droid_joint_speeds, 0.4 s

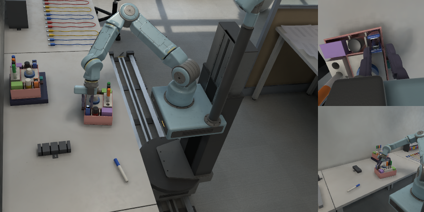R joints 53 64 71 114 -67 47 -50, 538 27 98, 8 44 -89, 98 -19 0, 28. Torso joints 476. Base. Camera 774 1285 1313, -32 -67 -67, -94 28 16

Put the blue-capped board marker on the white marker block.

[-0.28, -0.23, 0.06, 0.11, -0.02, 0.16, -0.04, 0.51, 0.000, 0.000, 0.000, 0.000]
